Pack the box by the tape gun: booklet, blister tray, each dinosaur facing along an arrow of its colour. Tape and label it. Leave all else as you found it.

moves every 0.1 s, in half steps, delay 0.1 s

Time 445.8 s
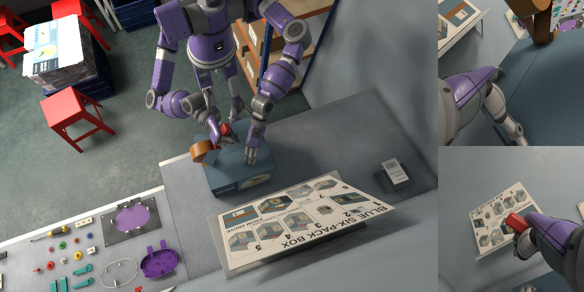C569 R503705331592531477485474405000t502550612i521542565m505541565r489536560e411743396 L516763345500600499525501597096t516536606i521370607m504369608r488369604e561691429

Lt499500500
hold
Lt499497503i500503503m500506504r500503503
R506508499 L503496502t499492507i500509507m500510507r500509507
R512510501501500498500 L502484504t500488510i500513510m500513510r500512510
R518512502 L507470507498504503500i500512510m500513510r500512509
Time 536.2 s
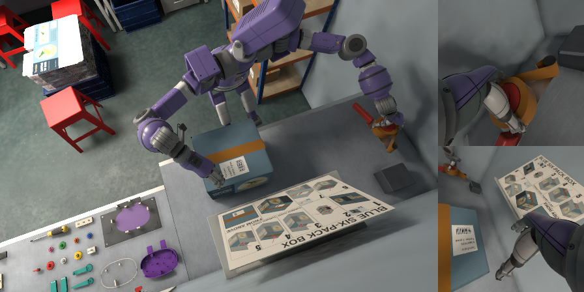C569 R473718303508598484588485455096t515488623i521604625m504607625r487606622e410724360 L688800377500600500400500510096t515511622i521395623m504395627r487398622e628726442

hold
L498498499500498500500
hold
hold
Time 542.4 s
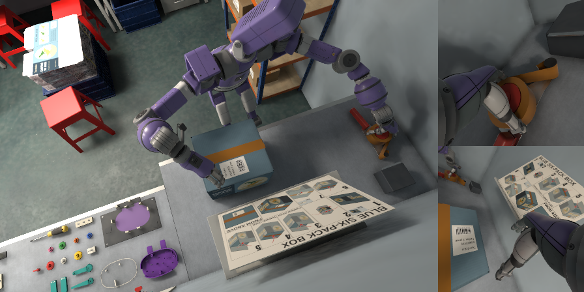C569 R473719303508598484588485455096t515488623i521604625m504607625r487606622e410723360 L688815374494600502401493514096t517514622i522392622m503394626r487397622e623737432

Lt499501498i500498498m500497498r500497499
Lt499507496i499490494m500489493r500492495
Lt501515493i499483489m501488491r500483489
Lt499518489i499483488m501482486r500477484
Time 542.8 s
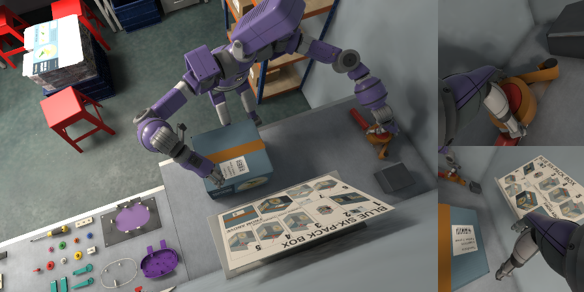C569 R473719303508598484588485455096t515488623i521604625m504607625r487606622e410723360 L688815374494600502401494514096t516518619i521386618m503386621r487390619e624737432

Lt498515489i500488491
Lt498508492m500490492
hold
Lt501502498
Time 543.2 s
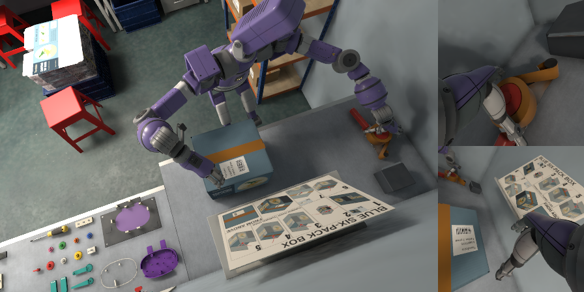C569 R473719303508598484588485455096t515488623i521604625m504607625r487606622e410723360 L688815374494600502401494514096t515535607i521371607m504371609r487370605e624737432

hold
hold
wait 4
L501500503499500497500
L501486503499498494500
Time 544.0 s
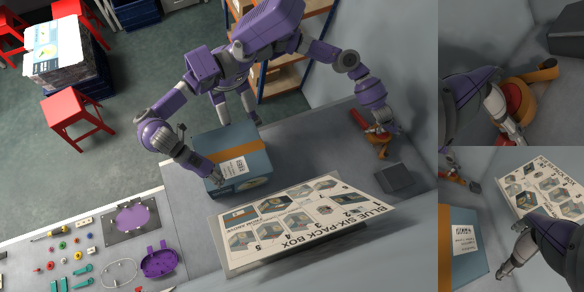C569 R473719303508598484588485455096t515488623i521604625m504607625r487606622e410723360 L688815374494600502401494514096t516537606i521371607m504369608r487369605e624737432

L502460501
L497438501500500500500
L489424505
L476418511
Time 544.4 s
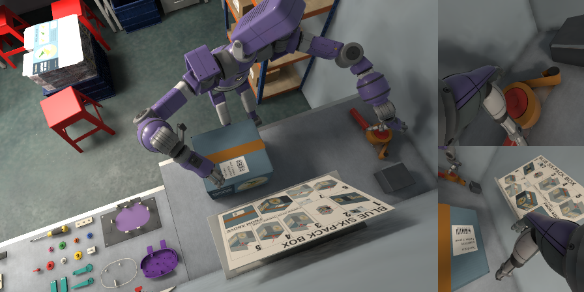C569 R473719303508598484588485455096t515488623i521604625m504607625r487606622e410723360 L688805374496600502401496513096t516537606i521371607m504369608r487369605e626732436

L461418519e514448562
L445412528e512448573
L432412534e508458575
L429416534
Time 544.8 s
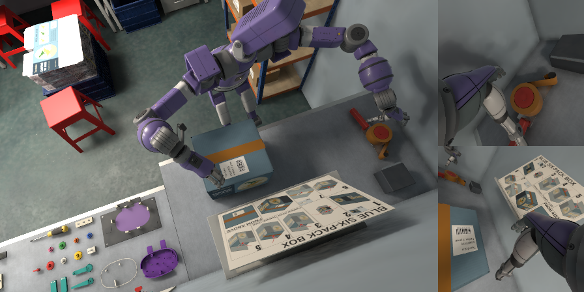C569 R473718303508598484588485455096t515488623i521604625m504607625r487606622e410724360 L678786379497600501401497513096t516537606i521371607m504369608r487369605e629721449

L432422534
L445436528
L461456519
L476474511
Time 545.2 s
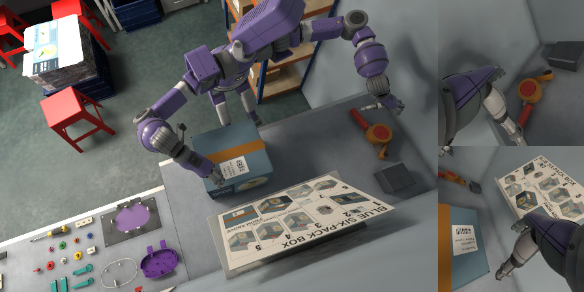C569 R473719303508598484588485455096t515488623i521604625m504607625r487606622e410724360 L665770386497600501401497513096t516537606i521371607m504369608r487369605e629716463

L491490503
hold
hold
hold
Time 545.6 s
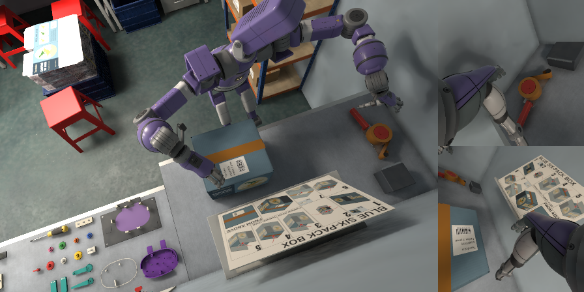C569 R473719303508598484588485455096t515488623i521604625m504607625r487606622e410724360 L663768387496600502401496513096t516537606i521371607m504369608r487369605e629716465

hold
hold
hold
hold
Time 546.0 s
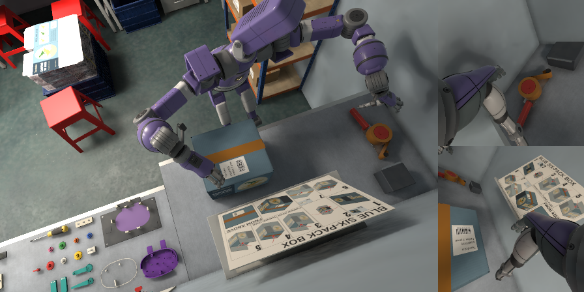C569 R473719303508598484588485455096t515488623i521604625m504607625r487606622e410724360 L663768387496600502401496513096t516537606i521371607m504369608r487369605e629716464

hold
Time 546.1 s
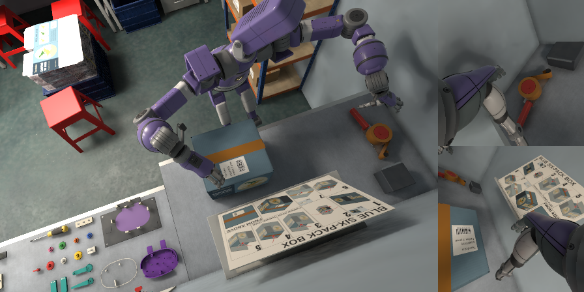C569 R473719303508598484588485455096t515488623i521604625m504607625r487606622e410724360 L663768387496600502401496513096t516537606i521371607m504369608r487369605e629716464

hold
hold
hold
hold
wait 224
done
